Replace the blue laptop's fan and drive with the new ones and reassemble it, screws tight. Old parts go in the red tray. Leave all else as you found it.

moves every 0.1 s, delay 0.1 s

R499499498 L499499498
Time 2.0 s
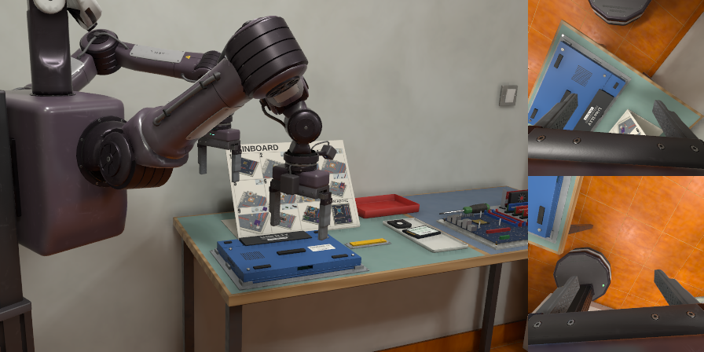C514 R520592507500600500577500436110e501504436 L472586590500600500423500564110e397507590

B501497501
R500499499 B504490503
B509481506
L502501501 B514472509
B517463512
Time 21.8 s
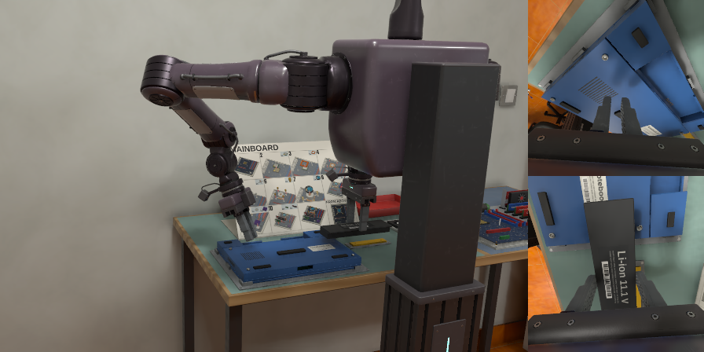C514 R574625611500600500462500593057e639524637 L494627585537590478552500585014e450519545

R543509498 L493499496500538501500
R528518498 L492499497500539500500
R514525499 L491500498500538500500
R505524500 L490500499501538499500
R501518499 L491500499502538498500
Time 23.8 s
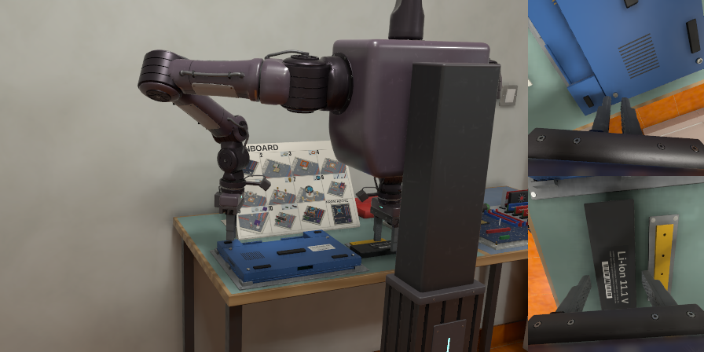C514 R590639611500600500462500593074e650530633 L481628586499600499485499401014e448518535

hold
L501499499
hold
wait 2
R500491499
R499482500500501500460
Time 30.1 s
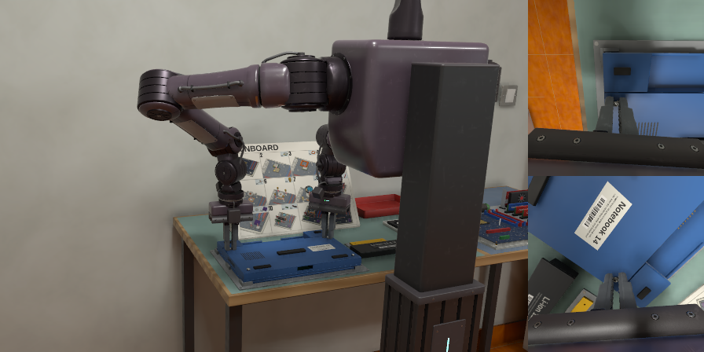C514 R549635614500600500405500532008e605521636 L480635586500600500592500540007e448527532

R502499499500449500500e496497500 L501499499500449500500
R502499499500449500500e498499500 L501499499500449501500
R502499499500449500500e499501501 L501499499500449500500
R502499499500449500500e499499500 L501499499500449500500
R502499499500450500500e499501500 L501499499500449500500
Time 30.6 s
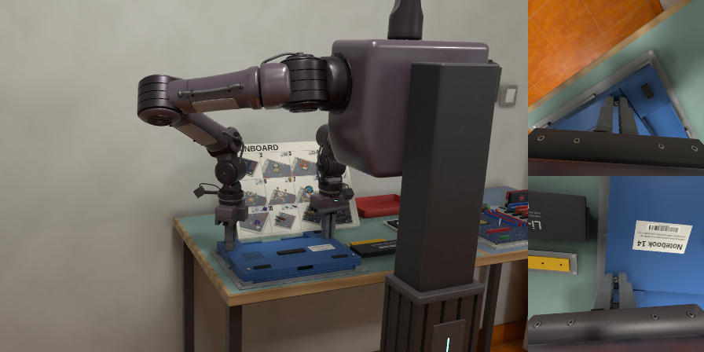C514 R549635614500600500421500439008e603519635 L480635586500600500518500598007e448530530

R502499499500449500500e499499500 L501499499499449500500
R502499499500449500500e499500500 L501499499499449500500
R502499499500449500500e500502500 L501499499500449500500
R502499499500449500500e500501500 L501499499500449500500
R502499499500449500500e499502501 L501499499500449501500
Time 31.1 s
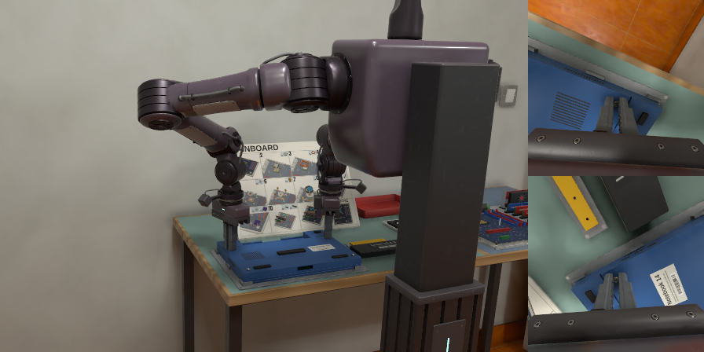C514 R549635614500600500507500400008e603518635 L480635586501600500428500569007e448532529

R502499499500449499500e498498500 L501499499500449501500
R502499500500449499500e498498500 L501499500500449500500
R502499500500449500500e500501500 L501499500500449500500
R502499500500449500500e497498499 L501499500500449500500
R502499500500453500510 L501499499500453500510
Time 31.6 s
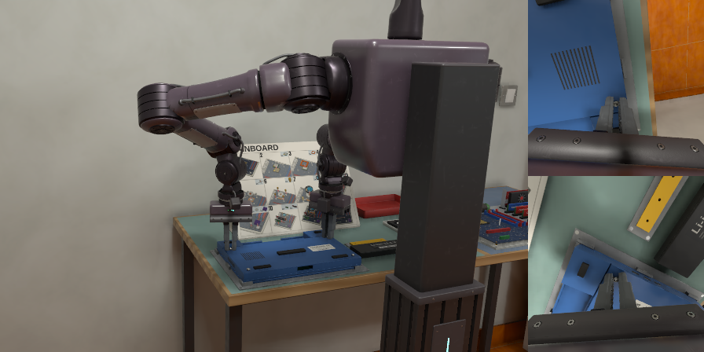C514 R549635614500600500587500450008e603518635 L481635586500600500402500479007e448534528

R502499500500472500506 L501499499500472500506
L501499499500491500500
hold
R501499499500504499500 L501499499500504500500
R500499499500522500500 L501499500500522500500
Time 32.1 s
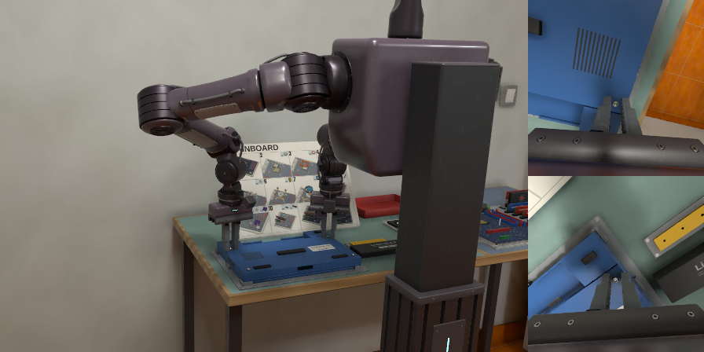C514 R550635614500600500598500482014e601515634 L481635586500600500415500447013e448535527

R500499499500541500500 L501499500500541500500
R501500500500549500500 L502499500500550500500
R502500500501551500500 L502499499500551501500e499495506
R501499500501551500500 L501499499500550501500
R501499499500550500500 L501499500500550500500
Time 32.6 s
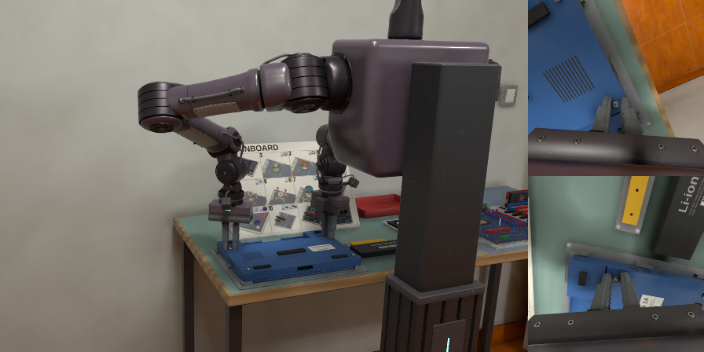C514 R549635614500600500555500416014e606522636 L481635586500600500403500525013e448533529

R501499499500551500500 L501499499500551500500
R501500499500551500500 L501499499500551500500
R501500499500550500500 L501499499500551500500e500494505
R501500500501550500500 L501499500500551500500
R501499500501551500500 L501499500500550500500
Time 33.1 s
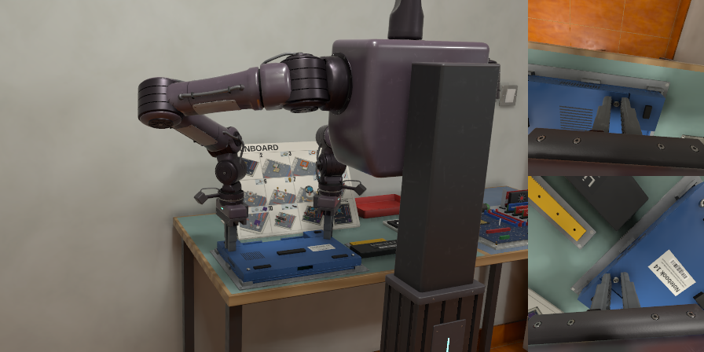C514 R549635614500600499461500408014e611532636 L480635586500600500467500594013e448531530

R501499499500551500500 L501499499500551500500
R501500499500550500500 L501499499500551500500
R501500499500550500500e503511498 L501499499500551500500e500494504
R501499499500551500500e499501500 L501499499501551500500
R501499500500551500500 L502499500500550500500
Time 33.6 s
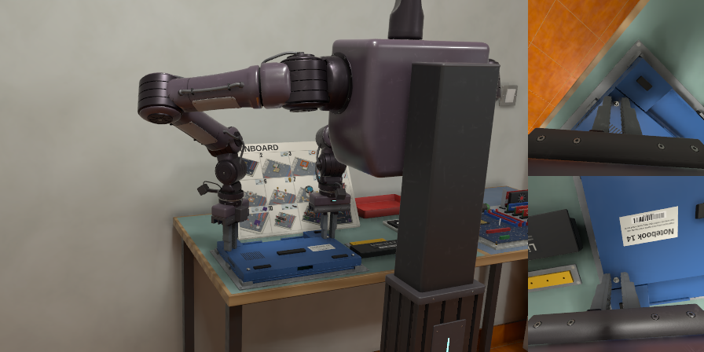C514 R549635614500600499402500480014e615539635 L480635586500600500560500580013e448529531

R501499499501551500500e500500500 L501499499500550500500
R502500499500551500500e498498500 L501499499500551500500
R501499499500550500500e498498500 L501499499500551500500
R501499500500551500500e499500500 L501499500500551500500
R501500500500551500500e498499500 L501499500500550500500
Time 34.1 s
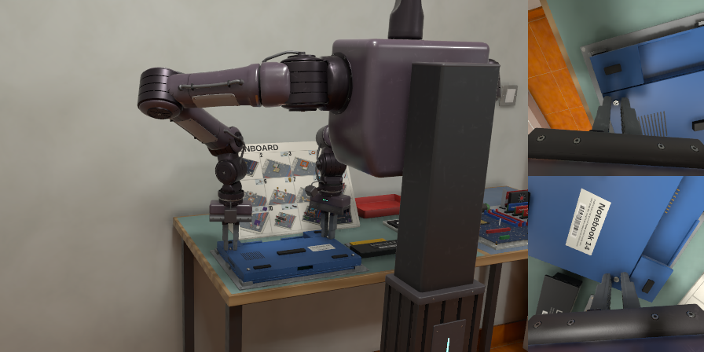C514 R549635614500600500429500570014e615539635 L481635586500600500600500495013e448526533

R501500500500551500500e499500500 L501499500500551500500
R501499499500550500500e500503499 L501500499500551500500
R502499499500551500500e500500500 L501499499501550500500
R501499499500551500500e499500500 L501499499501551500500
R501499499500551500500e498499500 L501499499500551500500
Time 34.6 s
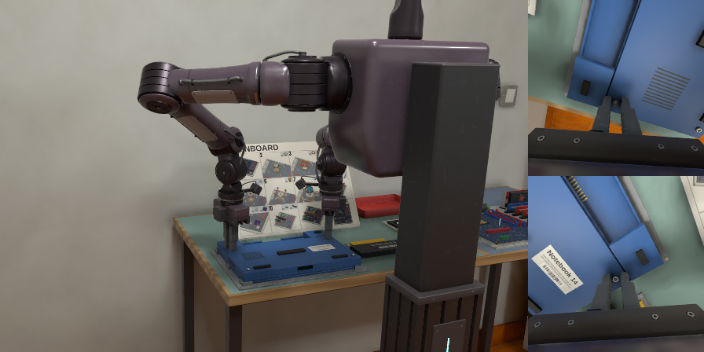C514 R549635614500600500519500598014e615539635 L480635586500600500552500415013e448524534

R501500499500551500500 L501499500500551500500
R501500500500547500486e502508498 L501499500500547500486
R502500500500530500500 L501499499500530500500
R501499499500511500500 L501499499500511500500
hold
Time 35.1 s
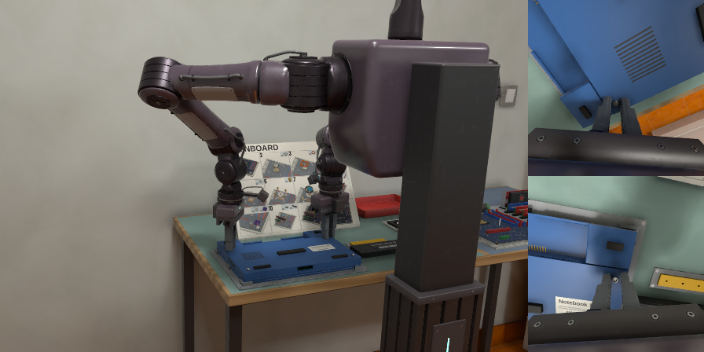C514 R549635614500600500581500558014e616541634 L480635586500600500479500402013e448521536

hold
hold
hold
hold
hold
R501500500500478500500 L501499499500479500500e501499503
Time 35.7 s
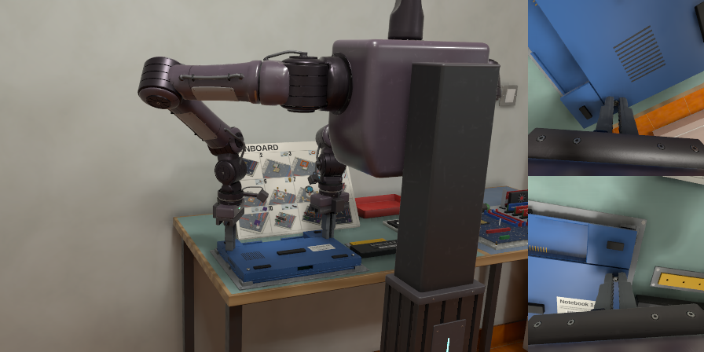C514 R549635614500600499581500558007e615541634 L480635586501600500479500402007e448521536

R501500500500457500500 L501499499499457501500
R501500500500450500500 L501499499499450500500
R501500500500449500500 L501499500500449500500
R501500500500449501500e493485503 L501499500500449500500
R501500499500449501500 L501499500500449500500
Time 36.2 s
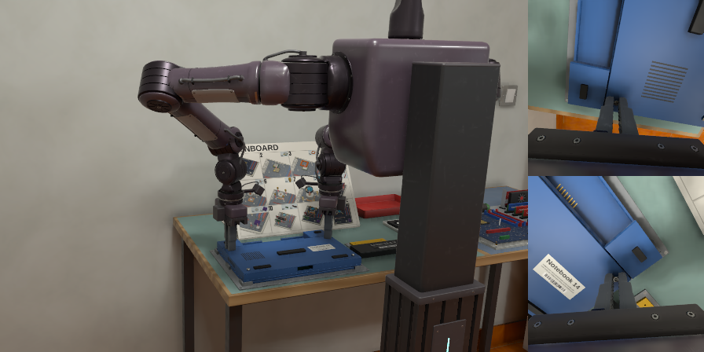C514 R549635614500600499503501600007e612534636 L480635586500600500564500423007e448524534

R501500499500449500500 L501499500500449500500e500504499
R501500499500449500500 L501500500500449501500
R501500499500449501500 L501500500500449501500
R501500499500449501500e491486500 L501500500500449500500
R501500499500449500500 L501500500501449500500
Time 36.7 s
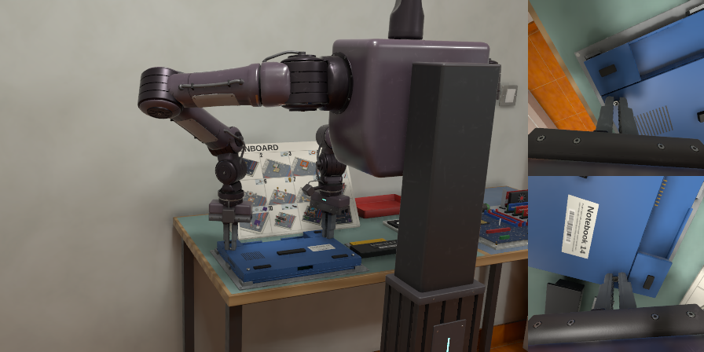C514 R549635614500600500425500566007e609528636 L481635586500600499600500501007e448526533

R501500499500449500500 L501500500501449501500e500504499
R501500499500450500500 L501500500500449500500
R501500499500449500500e487483498 L501500500500449500500
R502500499500449500500e492491499 L500500500500449500500
R502500499500449500500e497499499 L500500500500449500500
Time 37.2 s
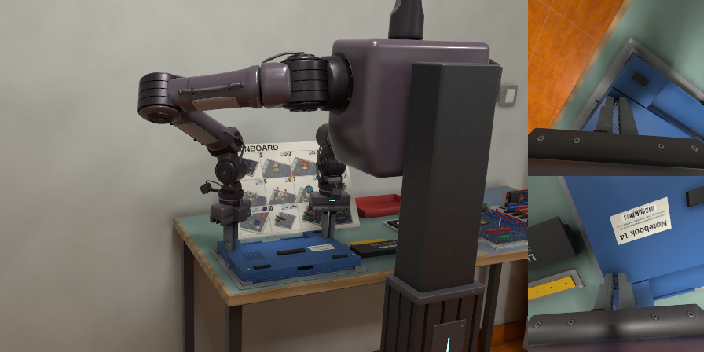C514 R549635614500600500403500474007e603519635 L481635586500600500555500584007e448529531

R502500499500449500500e500501501 L500500500500449501500
R502500499500449500500e500502501 L500499500500449501500
R502500499499450500500e499498500 L500499500500449501500
R502500499499450500500e500502500 L500499499500449500500
R502500499500449500500e500502500 L500499499500449500500
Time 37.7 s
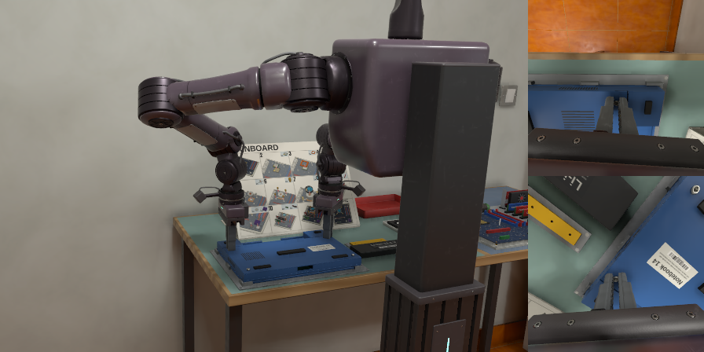C514 R549635614500600500468500405007e603518635 L481635586500600500460500592007e448531530

R502500499500449500500e499500500 L500499499499449501500
R502500499500449500500e501501501 L500499499499449501500
R502500500500449500500e500501500 L501499499500449500500
R502500500500450500500e500503500 L501499499500449500500
R502500500500449500500e500501500 L501499499500449500500
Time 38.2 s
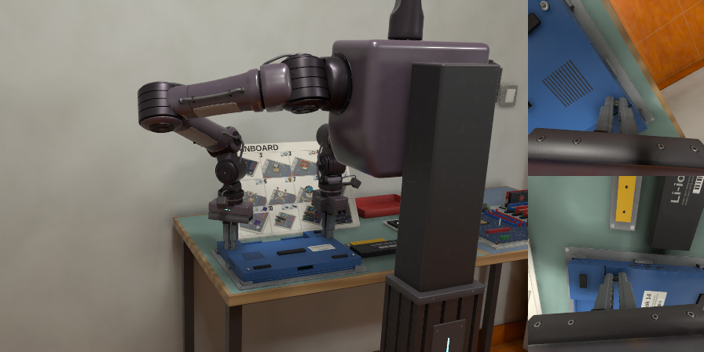C514 R549635614500600500561500421007e603518635 L481635586500600500402500518007e448533528

R502500500500449500500e499499500 L501499499500450500500
R502500500500453500510 L501499499500453500510
R502500500500472500507 L501499499500471500507
hold
hold
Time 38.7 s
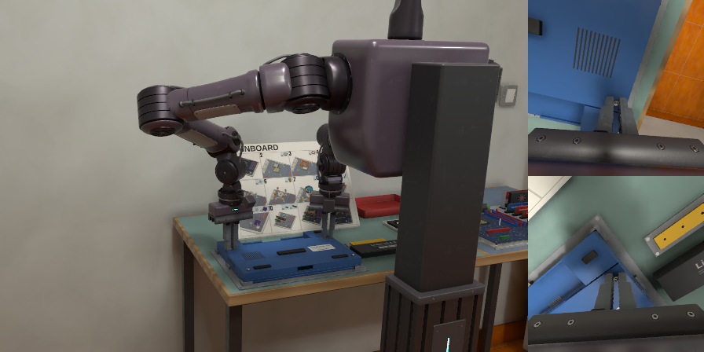C514 R549635614500600499598500483007e602516634 L480635586500600500415500447007e448535527

R502500500500504500500 L501499499500504500500
R501500500500522500500 L501500499500522500500
R500499500501541500500 L501499500500541500500e500495506
R501499499501549500500 L501499500500549501500
R501499499500550500500 L502499500500551501500
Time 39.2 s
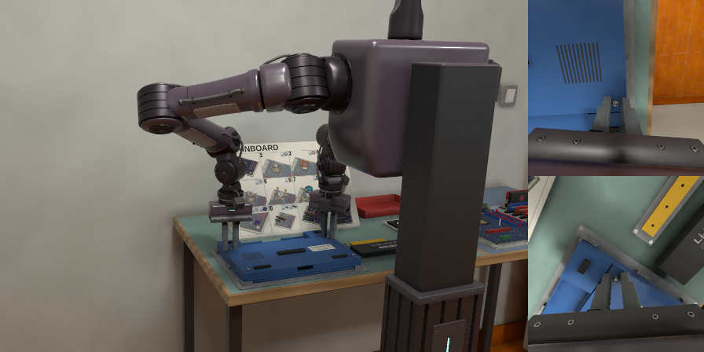C514 R549635614500600500582500443014e604519635 L480635586500600500401500486014e448534528

R501500499500551500500 L502499499500551500500
R501500500500551500500 L501499499500551500500
R501499500500551500500 L501499499500551500500
R501499499501551500500 L501499500500550500500e500495506
R501500499500550500500 L501499500500550500500
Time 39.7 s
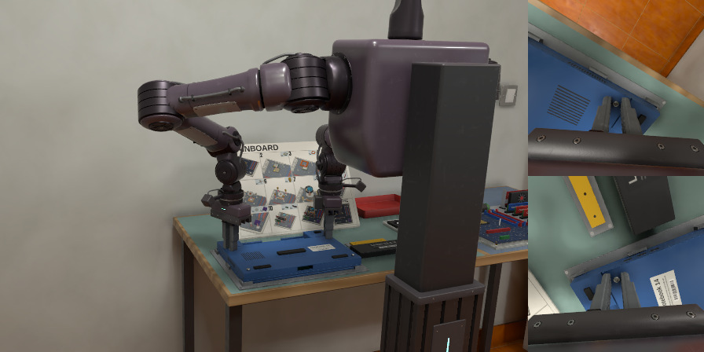C514 R549635614500600500499500400014e609528636 L480635586500600500433500575014e448532529

R501500499500550500500 L501499500500551500500
R501500499501551500500 L502500499500551500500
R501499500501551500500 L501499499500551500500e500495505
R501499500500550500500 L501499499501551500500
R501500499500550500500e503509498 L501499500501551500500
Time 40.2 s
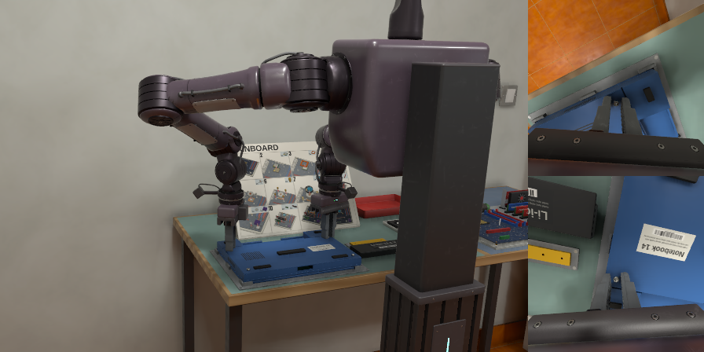C514 R549635614500600500417500445014e614537635 L480635586500600500525500597014e448530531

R502500499500551500500e499500500 L501500499500550500500
R501499499500551500500e499499500 L501499500500550500500
R501499499500550500500e498499500 L501499499500551501500
R501500499500551500500 L501499499500551501500
R501499500501551500500e499500500 L501499499500550500500e500494505
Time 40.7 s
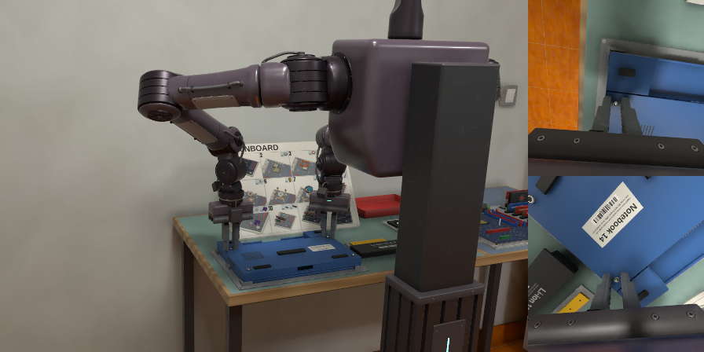C514 R549635614500600500408500538014e614538635 L481635586500600500594500533014e448528532

R502499500501550500500e498498500 L501499500500550499500
R501499499500550500500e498496501 L501499500500551500500
R501500499500551500500 L501499499500551500500
R501499500500551500500e499503499 L501499499500551500500
R501500499500551500500e499499500 L501499499500551500500
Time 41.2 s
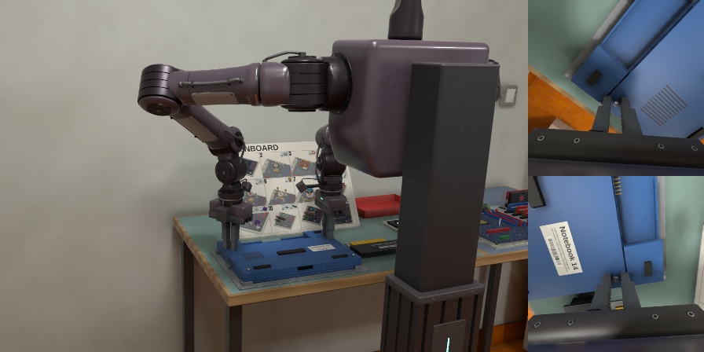C514 R549635614500600500480500598014e615539635 L480635586500600500581500441014e448525534

R501500499500551500500e498496501 L501499500501551500500
R501499499500551500500e499499500 L501499499500551500500
R501499499500551500500 L501499499500551500500
R501500500500547500486 L501499500500547500486
R502500500500530500500 L501499499500529500500
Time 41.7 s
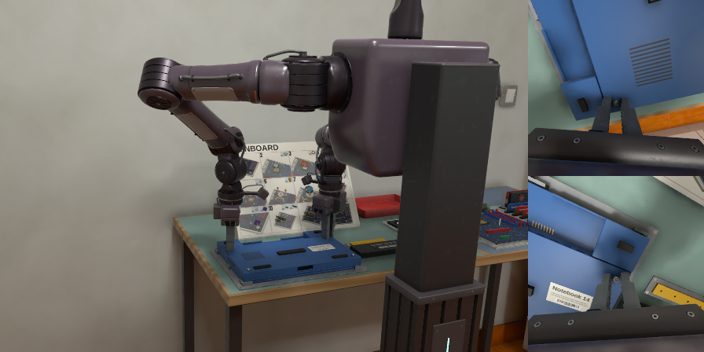C514 R549635614500600500570500572014e615540634 L480635586500600500496500400014e448522536

L501499499500511500500
R501499499500502500500
hold
hold
hold
hold
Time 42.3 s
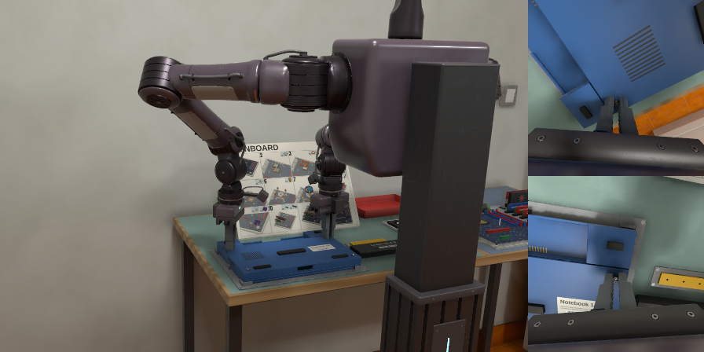C514 R549635614500600499582500558008e616542634 L480635586500600500478500402007e448521536

R501499500501478500500e496491503 L501500499500478500500
R501499500500456501500 L501500499500456500500
R501499500500450500500 L501500499500449500500e500504500
R501499499500449500500 L501500499500449500500
R501499499500449500500e493484503 L501500500500450500500
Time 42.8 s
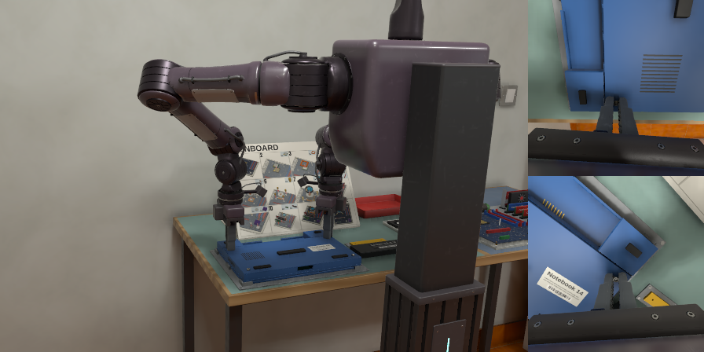C514 R549635614500600500533500595008e614538635 L480635586500600500540500408007e448522535

R501499499500449500500 L501500500500449500500
R501499499500449500500 L501500500500449500500
R501499499500449501500e492485501 L501500500500449500500
R501499499500449501500 L501500500500449500500
R501499499500449500500 L501500500500449500500
